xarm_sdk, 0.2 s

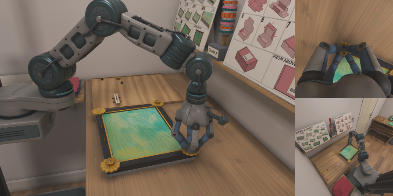R 624 -284 57, 0 0 -100, -96 29 0, 20, tips 0 -19 156, 18 0 157, 0 20 157, -20 0 157. Base. Camera 342 -844 520, 21 87 -44, 97 -23 1
arm.set_servo_cartesian([623.8, -283.7, 57.5, 179.8, 0.0, -106.7])
arm.set_gripper_position(104)
arm.move_thumb(0.0, -19.0, 156.3)
arm.move_index(18.4, 0.0, 156.9)
arm.move_middle(0.0, 19.6, 156.8)
arm.move_ring(-20.0, 0.0, 156.9)
base.move(0.0, 0.0, 0.0)

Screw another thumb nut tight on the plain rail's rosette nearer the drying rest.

arm.set_servo_cartesian([622.9, -283.0, 58.4, 179.7, -0.1, -106.3])
arm.set_gripper_position(99)
arm.move_thumb(0.0, -19.7, 156.4)
arm.move_index(20.1, 0.0, 157.0)
arm.move_middle(0.0, 20.6, 157.4)
arm.move_ring(-20.6, 0.0, 156.9)
